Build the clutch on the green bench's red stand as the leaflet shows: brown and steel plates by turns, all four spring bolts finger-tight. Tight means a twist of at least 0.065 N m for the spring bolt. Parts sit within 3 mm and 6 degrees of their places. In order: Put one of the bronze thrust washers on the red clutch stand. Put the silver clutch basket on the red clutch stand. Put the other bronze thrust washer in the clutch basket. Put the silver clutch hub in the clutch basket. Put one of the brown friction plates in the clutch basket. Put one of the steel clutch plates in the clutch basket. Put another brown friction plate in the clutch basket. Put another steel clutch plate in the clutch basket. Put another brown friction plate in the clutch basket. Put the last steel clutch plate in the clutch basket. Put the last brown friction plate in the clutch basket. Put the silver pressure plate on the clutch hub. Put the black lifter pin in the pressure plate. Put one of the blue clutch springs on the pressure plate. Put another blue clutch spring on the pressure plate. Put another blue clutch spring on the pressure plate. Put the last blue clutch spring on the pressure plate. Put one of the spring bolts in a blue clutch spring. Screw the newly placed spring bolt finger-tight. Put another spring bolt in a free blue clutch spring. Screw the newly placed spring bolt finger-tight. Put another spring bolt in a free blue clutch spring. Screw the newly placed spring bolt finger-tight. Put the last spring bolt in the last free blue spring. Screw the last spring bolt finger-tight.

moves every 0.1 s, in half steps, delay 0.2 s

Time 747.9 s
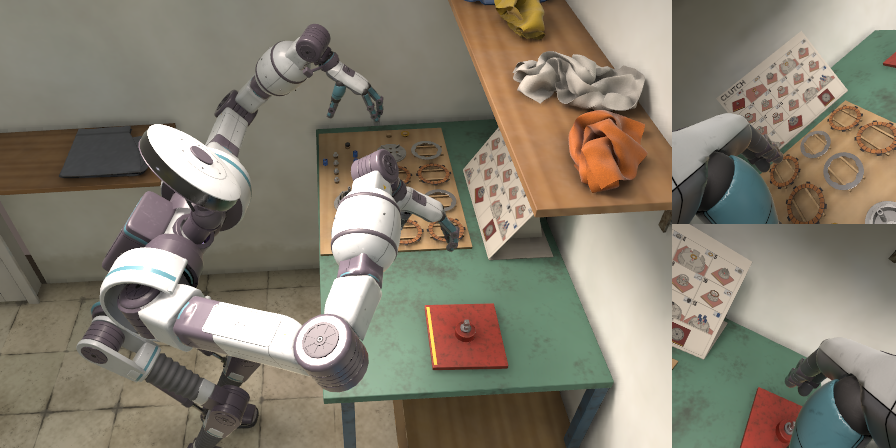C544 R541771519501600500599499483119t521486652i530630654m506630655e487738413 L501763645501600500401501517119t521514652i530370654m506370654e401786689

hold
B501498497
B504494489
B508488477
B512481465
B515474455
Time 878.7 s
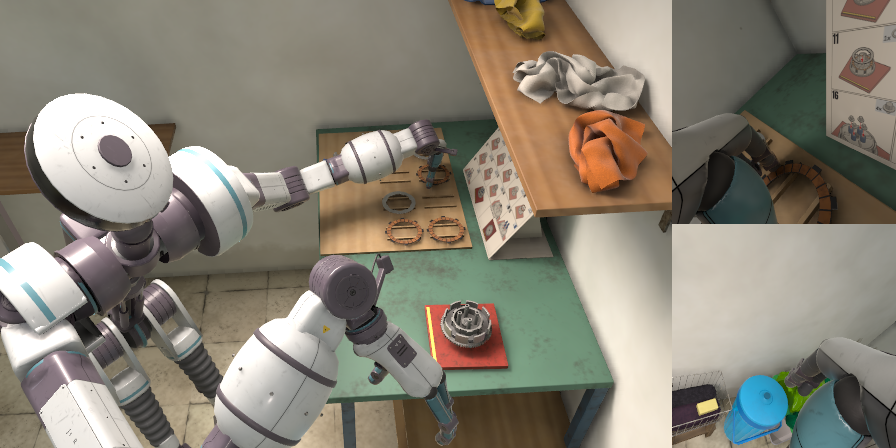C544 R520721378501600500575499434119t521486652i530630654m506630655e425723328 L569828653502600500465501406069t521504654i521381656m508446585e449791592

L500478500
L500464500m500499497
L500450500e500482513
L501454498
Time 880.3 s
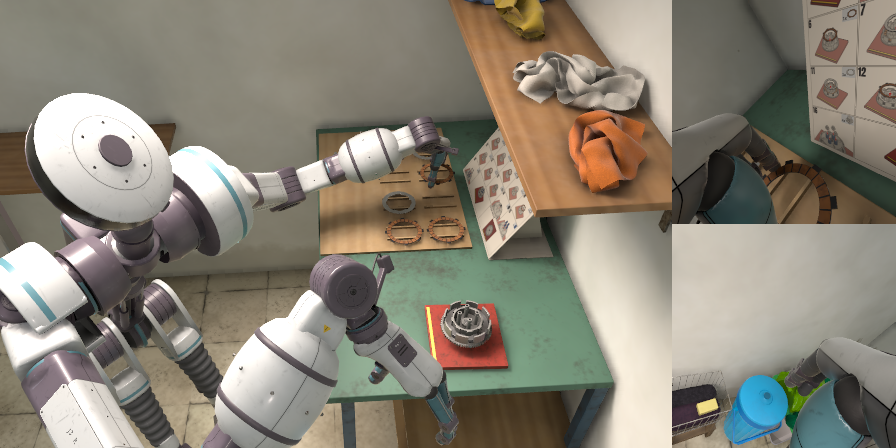C544 R520721378501600500575499434119t521486652i530630654m506630655e425723328 L569817638502600501458502409070t521503654i521381656m508444578e447792593

L500486387497530501500e480510494
L501484386497534501500e484508496
L502484388497536501500e488506498
L500486387499536502500e489504499
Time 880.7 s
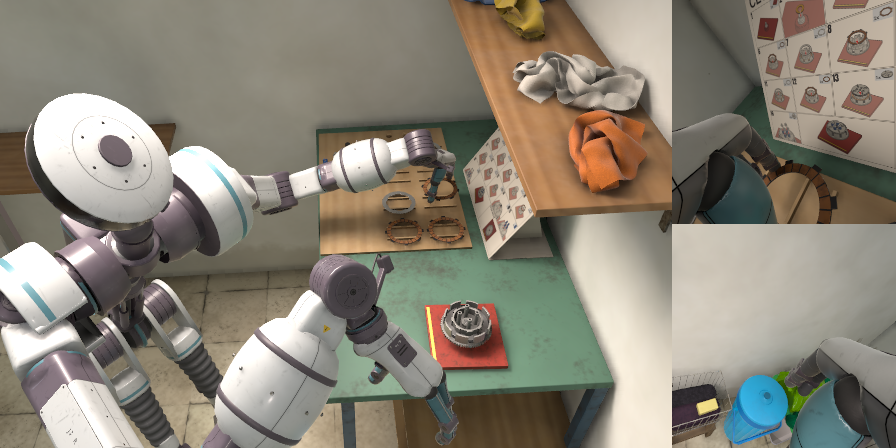C544 R520721378501600500575499434119t521486652i530630654m506630655e425723328 L569813615503600501441502419070t521503654i521381656m508444578e441794592

L500484387497538501500e493500501
L501486386498538499500e496498503
L500486387498540499500
L503484386497540501500
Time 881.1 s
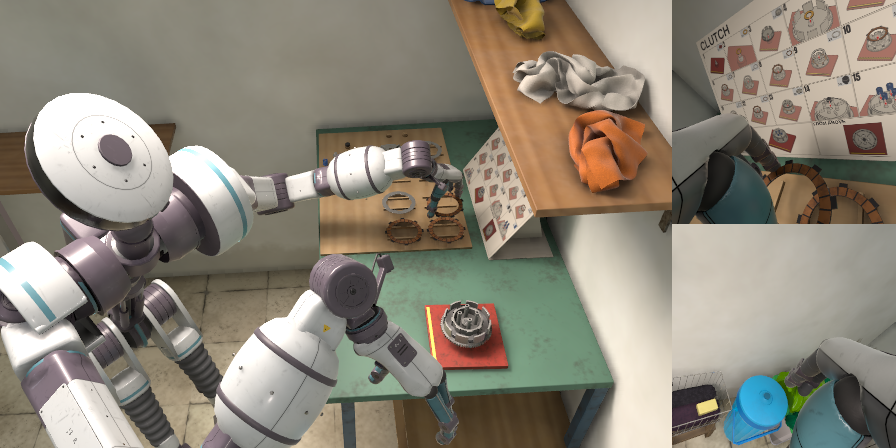C544 R520721378501600500575499434119t521486652i530630654m506630655e425723328 L569810591503600501422503437070t521503654i521381656m508444578e439795592

L502484388497540501500
L502486388500540500500
L502484388500540500500
L503482386497540501500
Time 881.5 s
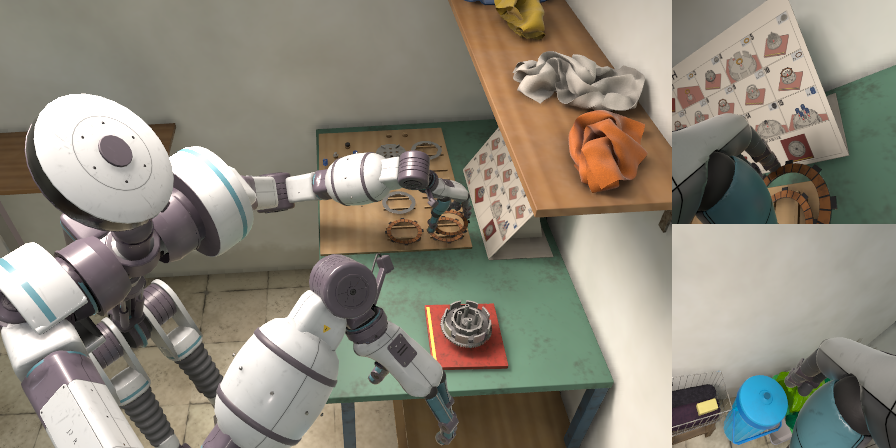C544 R520721378501600500575499434119t521486652i530630654m506630655e425723328 L569808569503600501408503461070t521503654i521381656m508444578e440794592

L503484386497540501500
L503486386498538499500e537482503
L503484386498536499500
L501484386497536501500
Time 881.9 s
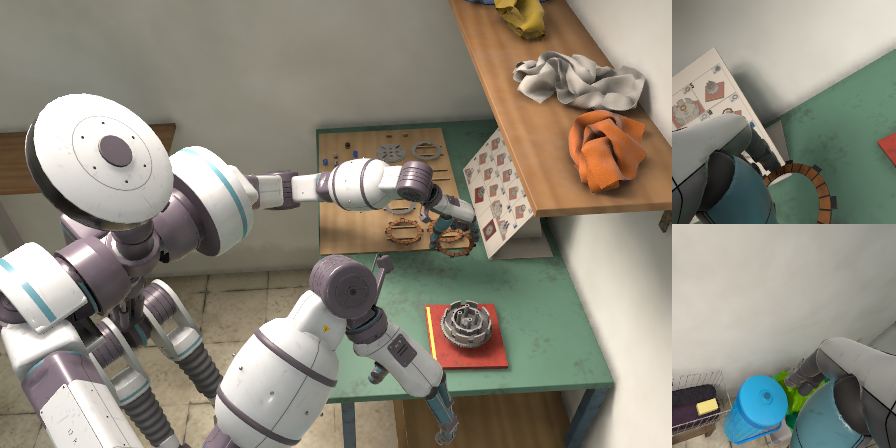C544 R520721378501600500575499434119t521486652i530630654m506630655e425723328 L570804546503600501401503488070t521503654i521381656m508444578e445792593

L501484386497536501500
L503486386498532499500
L503490386498530499500
L503492386498528499500
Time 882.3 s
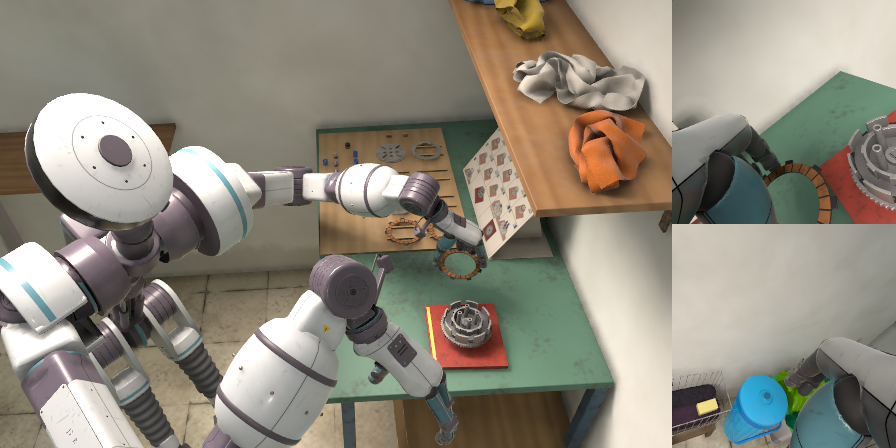C544 R520721378501600500575499434119t521486652i530630654m506630655e425723328 L570801522503600500401503512070t521503654i521381656m508444578e455788593

L502494393498524499500t501494501
L501500403498520499500
L502510420497512501500e549484485
L502520436499506502500
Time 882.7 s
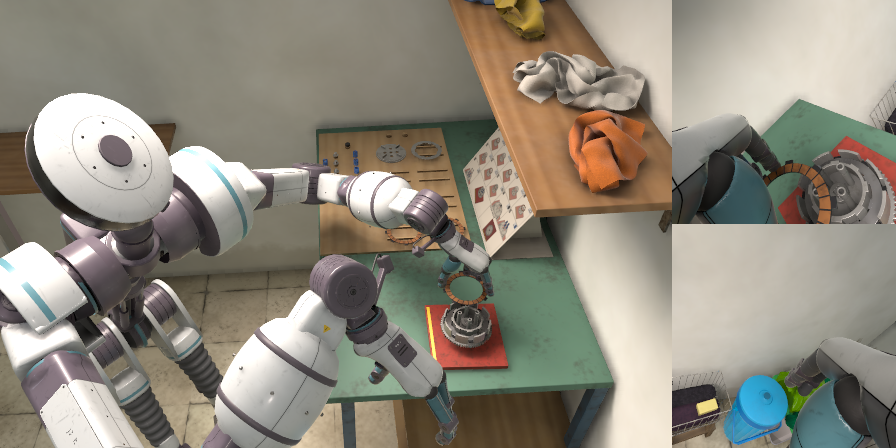C544 R520721378501600500575499434119t521486652i530630654m506630655e425723328 L570800498504600500405504531070t522503654i521381656m508444578e471783589

L502530458
L501534476
L500530491
L499520497
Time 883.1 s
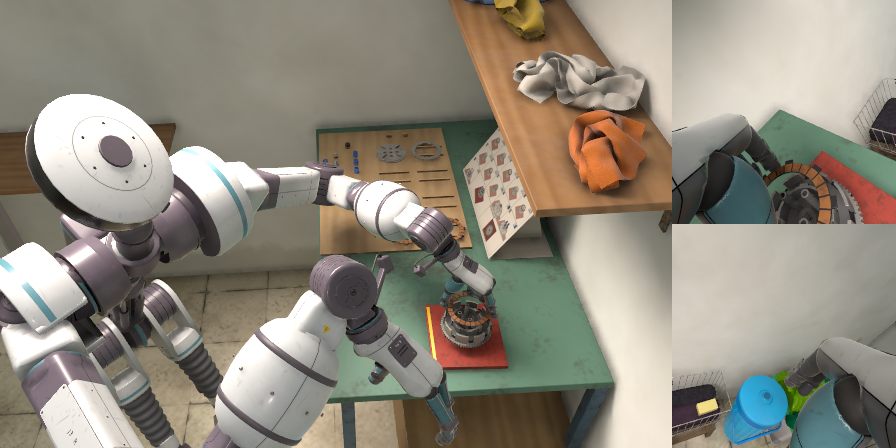C544 R520721378501600500575499434119t521486652i530630654m506630655e425723328 L570805489503600500406503534070t522503654i521381656m508444578e476782587

hold
L500504500498500499500
hold
hold
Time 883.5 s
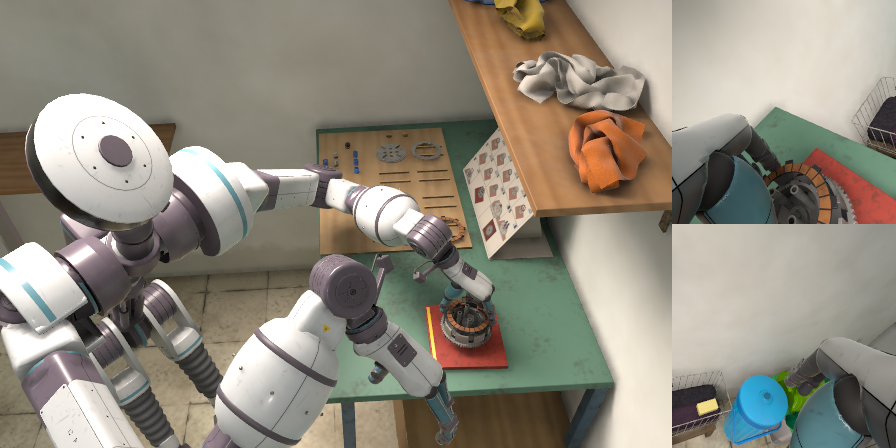C544 R520721378501600500575499434119t521486652i530630654m506630655e425723328 L570808488503600499406503534070t522503654i521381656m508444578e475784586

hold
hold
L499500502501500498500
L498500504
hold
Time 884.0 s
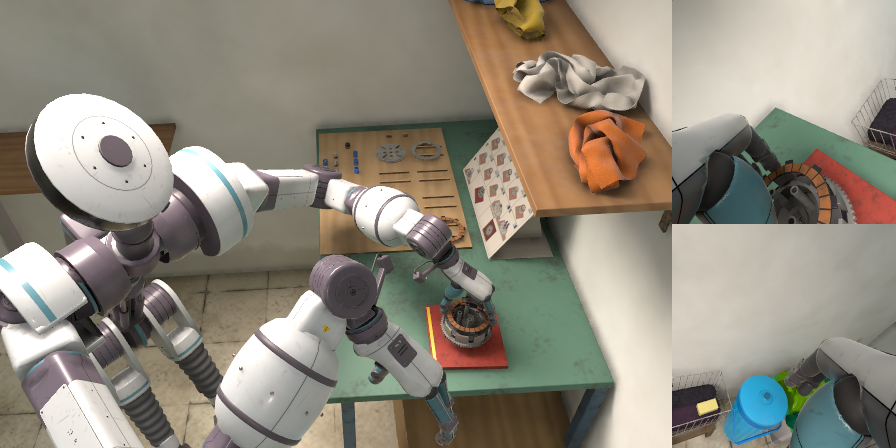C544 R520721378501600500575499434119t521486652i530630654m506630655e425723328 L570809488503600499406504534070t522503654i521381656m508444578e475784586

L499500502502502501500
L500500500
L500500500500500500500
hold
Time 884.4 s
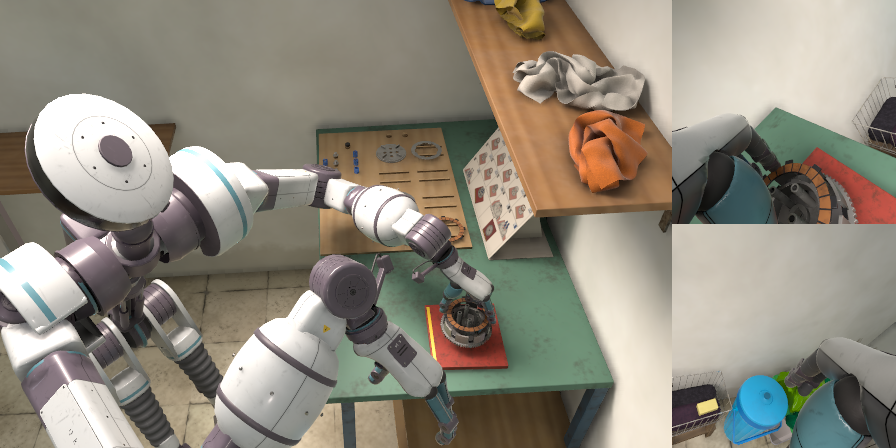C544 R520721378501600500575499434119t521486652i530630654m506630655e425723328 L570809488504600500406504535070t522503654i521381656m508444578e474784586

hold
hold
L501498498
hold
hold
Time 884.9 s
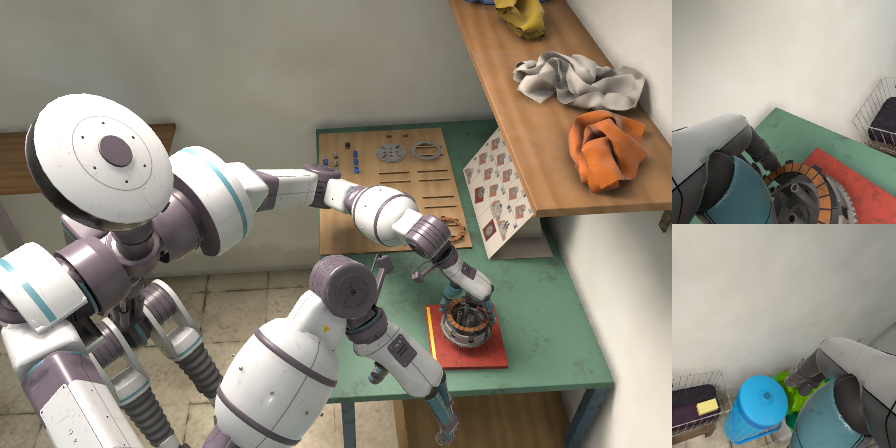C544 R520721378501600500575499434119t521486652i530630654m506630655e425723328 L570809488504600499406504534070t522503654i521381656m508444578e474784586

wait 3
L500502500t500497500i500502500
L500504500t500499500i500501500
Lt500501500i500499500
L498502499
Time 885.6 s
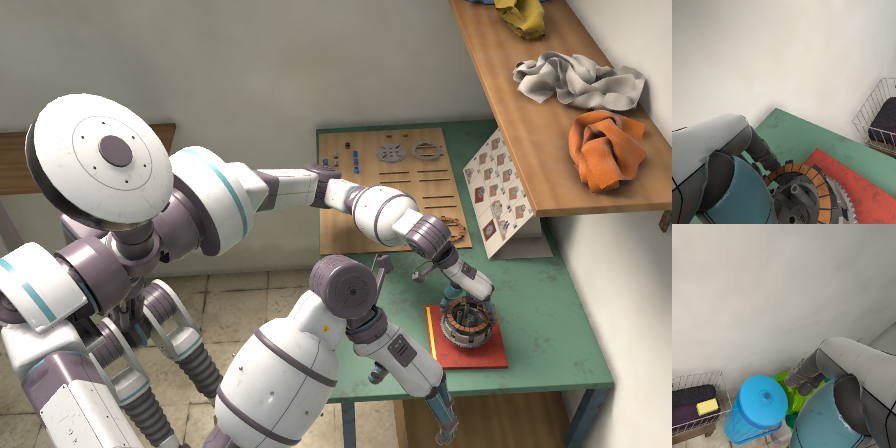C544 R520721378501600500575499434119t521486652i530630654m506630655e425723328 L570809488504600499406504534070t522503654i521381656m508444578e475784586

Lt500501500i500499500
L499498502t500506499i500495499m500501506
L500490500t500506499m500501507
L500480500t499505499i500495499m500500507
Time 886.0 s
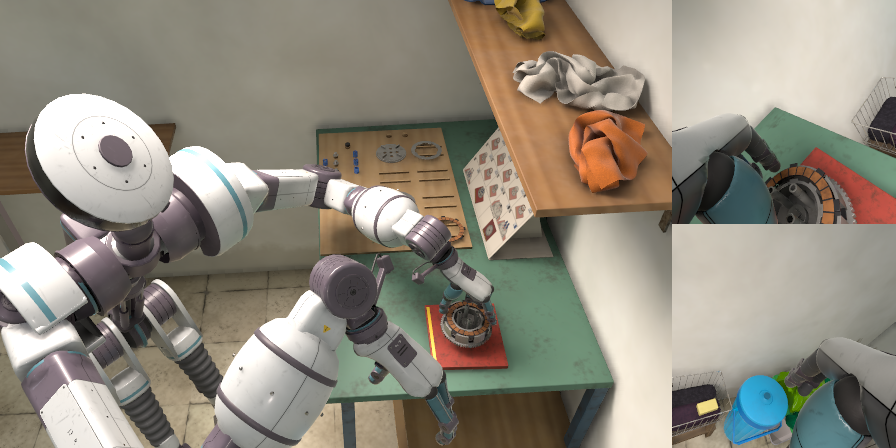C544 R520721378501600500575499434119t521486652i530630654m506630655e425723328 L570809488504600499406504534072t522504654i521379655m508444578e474784586

L500470500i500496499m500500508
L500464500t500501500m500500507
L500464500t500501500i500498500m500501506
L500466500m500500503
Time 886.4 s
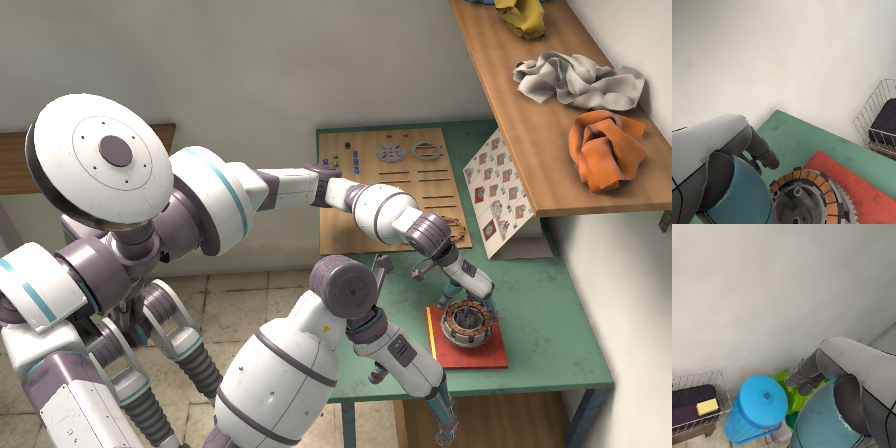C544 R520721378501600500575499434119t521486652i530630654m506630655e425723328 L570806488504600499406504534080t521510653i521375654m508445587e475783587

L500478500
hold
hold
hold
